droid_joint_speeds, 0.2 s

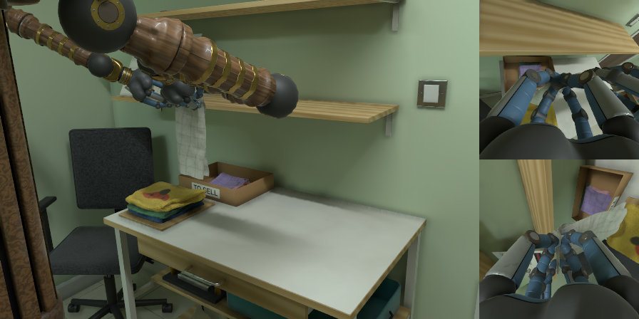R joints 21 66 -88 123 11 -94 -52, 688 117 425, 83 20 -52, -49 69 -52, 2, tips 0 -11 177, 13 3 178, 2 11 177, -11 -2 177. L joints 70 105 -116 133 -1 -26 -103, 690 215 426, 75 -46 -47, 18 -55 82, 2, tips 0 12 177, 11 3 175, -2 -10 176, -13 -1 177. Torso joints 452. Base. Camera -363 -876 617, 76 59 -28, 60 -80 -4

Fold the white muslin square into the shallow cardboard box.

[0.00, 0.00, 0.00, 0.00, 0.00, 0.00, 0.00, 1.00, 0.000, 0.000, 0.000, 0.000, 0.000, 0.000, 0.000, 0.000, 0.000, 0.000, 0.000, 0.000, 0.00, 0.00, 0.00, 0.00, 0.00, 0.00, 0.00, 1.00, 0.000, 0.000, 0.000, 0.000, 0.000, 0.000, 0.000, 0.000, 0.000, 0.000, 0.000, 0.000, 0.000, 0.000, 0.000, 0.00]
